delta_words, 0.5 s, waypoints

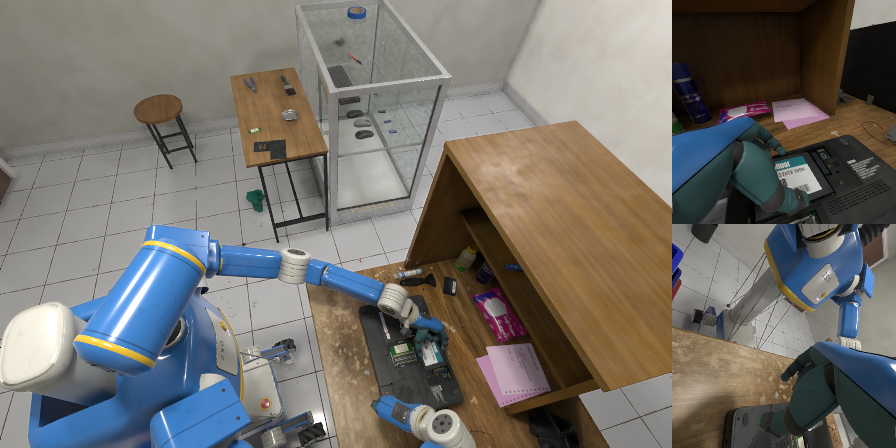R 142 944 112, 8 98 16, -89 0 46, 34, tips 15 13 124, 15 81 126, 6 43 74. L 298 1027 285, 14 81 -57, -97 -1 -26, 39, tips 15 -10 125, 15 -84 125, 6 -43 73. Base. Camera 1109, 1 80 59, 100 -1 0

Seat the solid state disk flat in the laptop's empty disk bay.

R right 0 close 1t500500500i500500500m500500500 L left 5 up 12 away 20 tipaway 1 cw 1 close 13t500489499i500512500m500500502 B500500500
